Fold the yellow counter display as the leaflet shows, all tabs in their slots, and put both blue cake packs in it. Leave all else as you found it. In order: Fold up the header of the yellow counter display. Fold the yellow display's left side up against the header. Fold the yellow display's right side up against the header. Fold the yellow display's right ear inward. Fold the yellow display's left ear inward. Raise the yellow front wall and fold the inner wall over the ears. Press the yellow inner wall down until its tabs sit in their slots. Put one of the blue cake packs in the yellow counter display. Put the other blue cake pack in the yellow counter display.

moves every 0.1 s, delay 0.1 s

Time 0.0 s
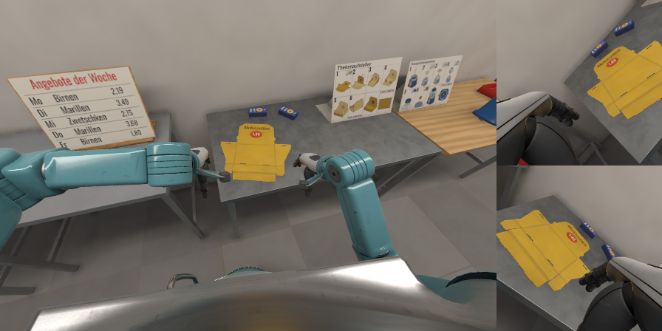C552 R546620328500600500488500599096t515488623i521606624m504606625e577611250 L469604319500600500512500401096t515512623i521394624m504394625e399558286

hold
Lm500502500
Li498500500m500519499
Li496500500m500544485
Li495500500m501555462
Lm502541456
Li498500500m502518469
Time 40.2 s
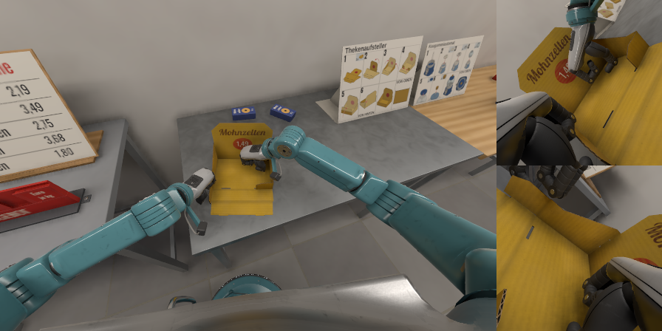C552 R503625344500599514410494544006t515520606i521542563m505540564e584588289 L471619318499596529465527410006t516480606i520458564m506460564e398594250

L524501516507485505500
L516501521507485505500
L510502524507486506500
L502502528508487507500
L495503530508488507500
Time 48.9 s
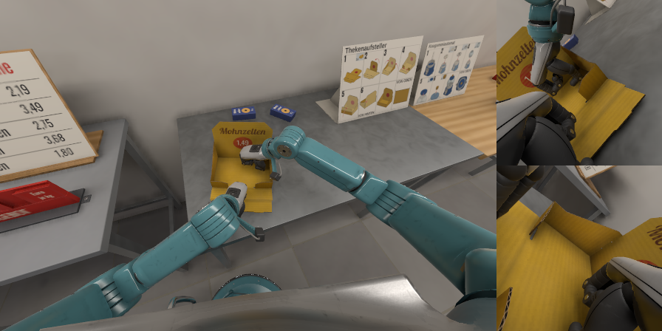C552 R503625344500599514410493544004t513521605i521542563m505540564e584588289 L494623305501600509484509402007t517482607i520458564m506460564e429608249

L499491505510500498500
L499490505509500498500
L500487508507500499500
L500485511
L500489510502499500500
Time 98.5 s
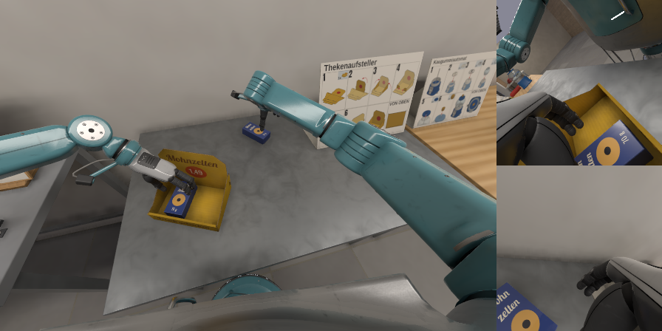C552 R520601382501599511560490579084t515498624i521596625m504596625e561563309 L447604310511599499401511513065t515494625i521413626m503413626e377545263

R483505506499501497500 L458483496501485499500
R484506506499500498500 L449489492501487499500
R487509505499500498500 L445493490500488499500
R490512504 L445494490500489499500
R491513504499500499500e482495498 L446494489500489499500
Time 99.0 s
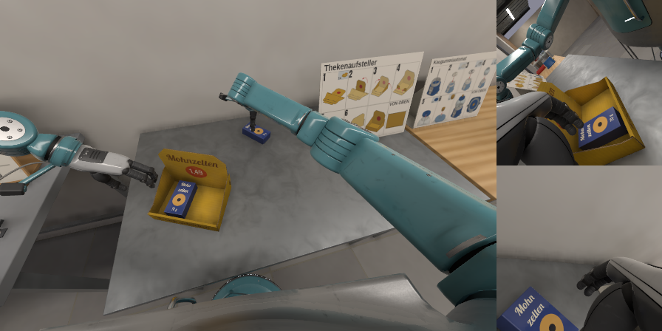C552 R512605385506599509561490579084t515498624i521596625m504596625e547560308 L423596307513599503402513487064t515493625i521413626m504413626e368541243

R492512503e482493499 L449494490500490499500
R495507502e489495499 L468497494500494500500
L488499498
hold
hold
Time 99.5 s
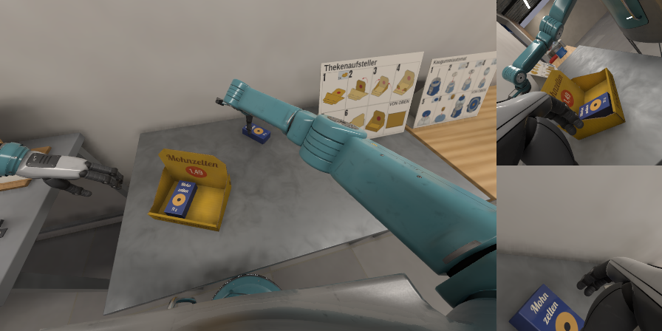C552 R510609386506599508561490579084t515498624i521596625m504596625e540558307 L406594304513599505404514476064t515493625i521413626m504413626e365539230

R500509500t500504500i500497500m500497500
R500518500500501500500t500506500i500495500m500495500e492501497
R500523500i500495500m500495500e489501496 L501500500
R500520501t500504500i500498500m500499500e489501496
R500513500t501509500i500495500m500497500
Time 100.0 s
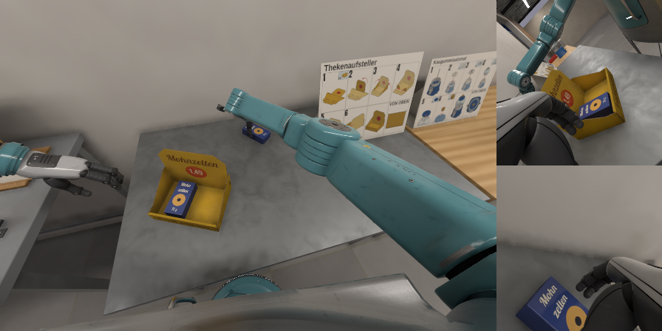C552 R510617386506599508561490578074t515503624i521591625m504592625e537559306 L406594304513599505404514476064t515493625i521413626m504413626e365539230

Rt500501500i500499500m500498500
hold
Rt500496500i500501500
Rt500504500i500497500m500497500
Rt500506500i500495500m500495500
Ri500495500m500495500
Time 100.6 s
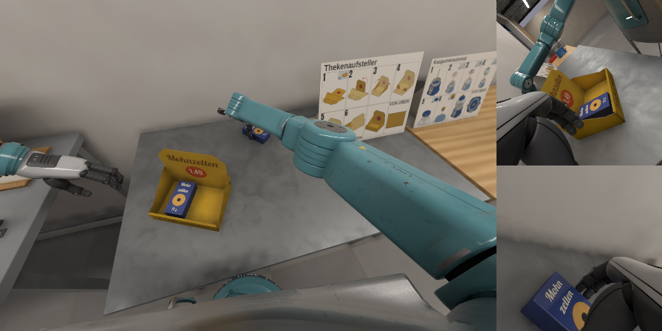C552 R510619387506599508561490578067t515507624i521588625m504588625e536559306 L406594304513599505404514476064t515493625i521413626m504413626e365539230

Rt500505500i500495500m500495500
Rt500505500i500495500m500495500
Ri500495500m500495500
Rt500504500i500495500m500495500
Rt500502500i500499500m500499500
Rt500509500i500496500m500499500
Rt501515498i500492499m500497499
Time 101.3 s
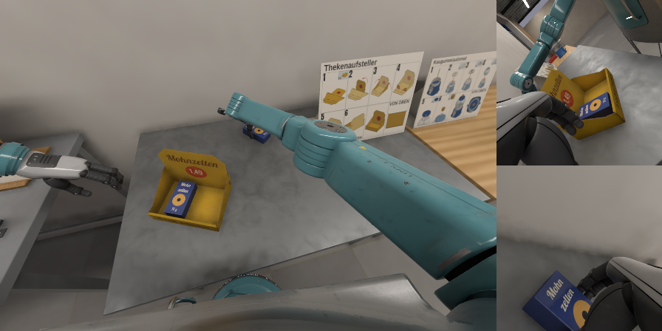C552 R510619387506599508561490578053t515513624i521581626m504581625e536559306 L406594304513599505404514476064t515493625i521413626m504413626e365539230

Rt501516498i499491499m500496499
Rt501516498i499489499m500493499
Rt501516498i499488499
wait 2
R499481499
R498462496500499500500
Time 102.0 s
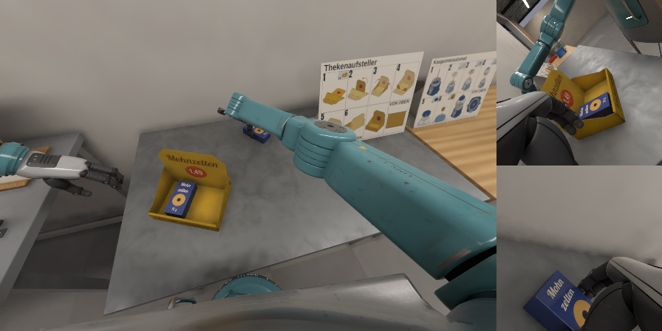C552 R510619387506599508561490578051t515514624i521580626m504580625e536559306 L406594304513599505404514476064t515493625i521413626m504413626e365539230

R496454486500496500500e535481514
R493457474500493500500e538481513
R491459465500491499500e534484509
R489459461499490500500e527486506
R488460460499490500500e520486504
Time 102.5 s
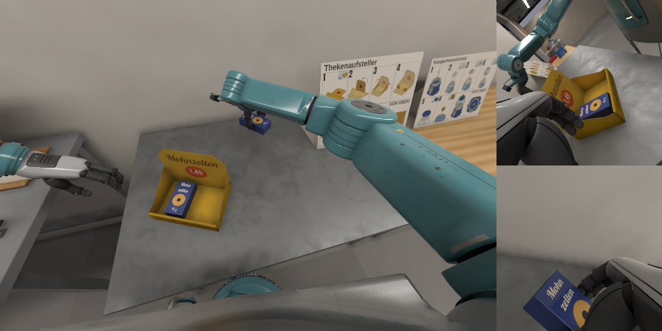C552 R507598377506599510554489584051t515514624i521580626m504580625e552551311 L406594304513599505404514476064t515493625i521413626m504413626e365539230

R488460461499490500500e514484503
R488460461499490500500e510474503
R487459460499490500500e507462503
R484463458499488499500e504457501
R480470456499486499500e501456498
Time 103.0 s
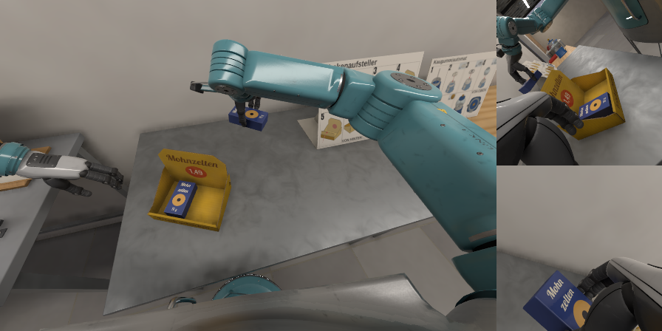C552 R500576356503599511537489592051t515514624i521580626m504580625e560539313 L406594303513599505404514476064t515493625i521413626m504413626e365539230

R476479455499483500500e496457495
R472489454499481500500e492460493
R469498456499481500500e488476495
R468503459499481500500e484493498
R468505461499480500500t500517498i500489499e483500499
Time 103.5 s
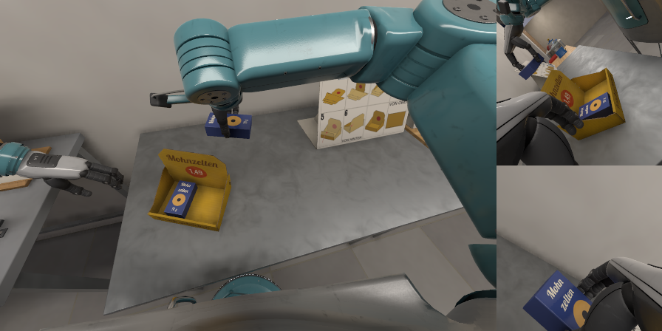C552 R487568333501599511507489599051t515514624i521580626m504580625e557520311 L406594304513599505404514476064t515493625i521413626m504413626e365539230

R469505461499480500500e481500498
R469505461499481500500e481501498
R470507462500481500500e480504498
R474508468500480500500e485503498
R479509473500480500500e491507500
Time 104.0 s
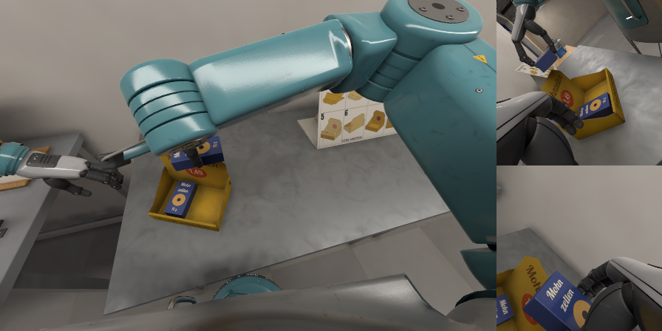C552 R469571310497599510468489594051t515514625i521579626m504580625e545521310 L406594304513599505404514476064t515493625i521413626m504413626e365539230

R486511481499481501500e498514502
R491513487499481501500e508516505
R497515494500480500500
R501516499500480500500
R503517502500481501500
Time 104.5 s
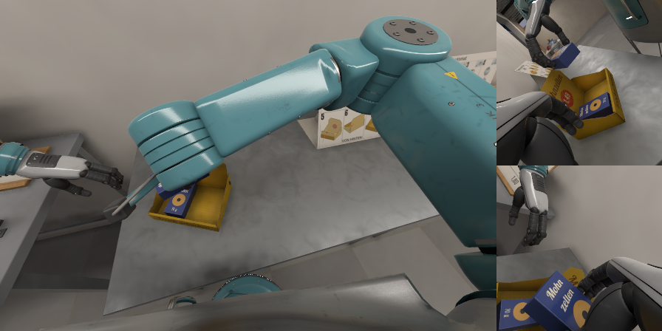C552 R463577303494599509439490579051t515514625i521579626m504580625e547526311 L406594303513599505404514476064t515493625i521413626m504413626e365539230

R504517503500481501500
R504517503499480500500
R504517503499480500500
R504517503500481500500
R504517503500481500500e516505500
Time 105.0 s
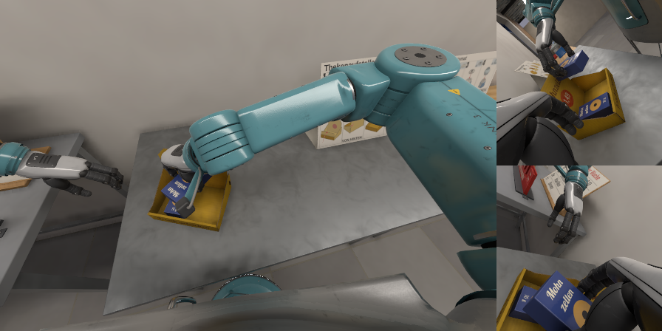C552 R464586304491599505415490552051t515514625i521579626m504580625e559534313 L406594303513599505404514476064t515493625i521413626m504413626e365539230

R504519503500481500500e514504500
R504521504500481500500e511506500
R503529502500486500500e506513500
R502534502500492500500
R501525500500496500500
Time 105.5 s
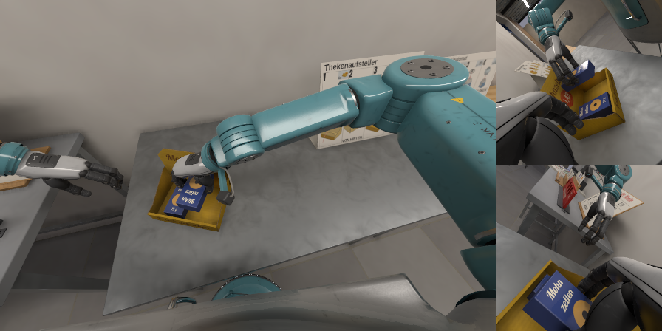C552 R466598305490599503403490522051t515514625i521579626m504580625e565538313 L406594303513599505404514476064t515493625i521413626m504413626e365539230

hold
hold
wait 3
R500499500
hold
hold
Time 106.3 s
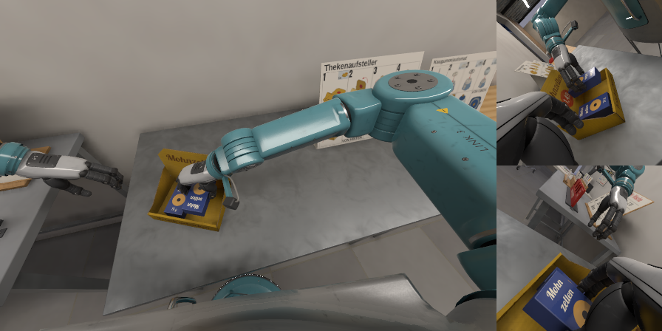C552 R467604305490599502402490518051t515514625i521579626m504580625e565542313 L406594303513599505404514476064t515493625i521413626m504413626e365539230

hold
R500510500
R501521500
R501527500
R501525500t502517497
R501520500
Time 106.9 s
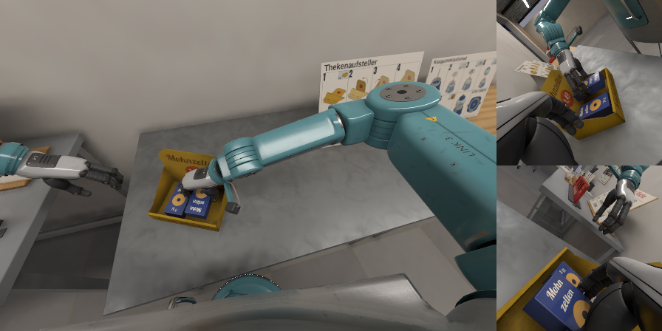C552 R467611305490599502402490519051t515514625i521579626m504580625e565547312 L406594303513599505404514476064t515493625i521413626m504413626e365539230

R500515500
R500508500
hold
hold
R500504500t501513499i500492499m500496500
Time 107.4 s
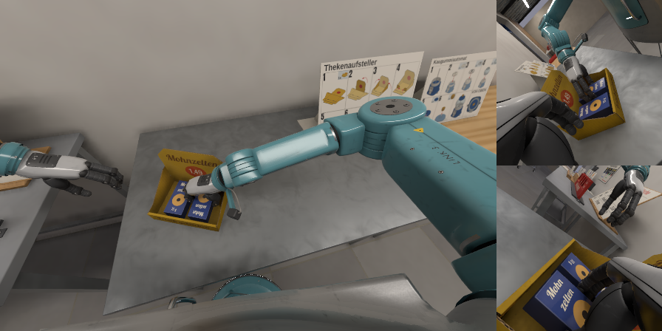C552 R467617305489599503402489518051t515514624i521579626m504580625e565552312 L406594304513599505404514476064t515493625i521413626m504413626e365539230

Rt500504500i500497500m500499500
R501504500499500499500t500499500i500501500m500501500
R501503500t500499500i500502500m500502500
Rt500499500i500502500m500502500
R500501500t500499500i500502500m500503500
